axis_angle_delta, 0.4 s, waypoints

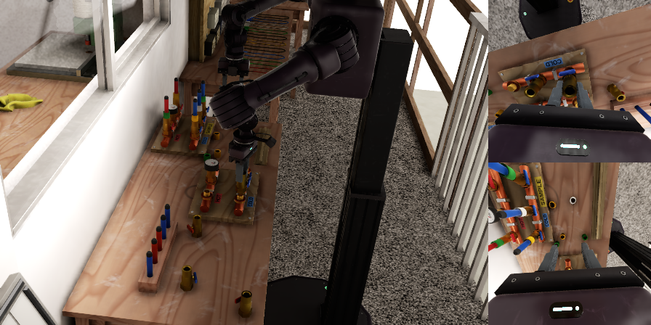R 380 -319 256, 0 0 -100, -100 -1 0, 46. L 294 89 147, 0 0 -100, 33 94 0, 25. Base. Camera 188 1592 1097, 6 -86 -51, -99 -10 6

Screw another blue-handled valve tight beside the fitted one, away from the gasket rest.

right position: 0.0 0.0 0.0; rotation: -0.40 -0.87 -0.28 0.1
left position: 0.0 -0.1 -2.7; rotation: -0.73 -0.66 -0.15 0.1; gripper: 0.1
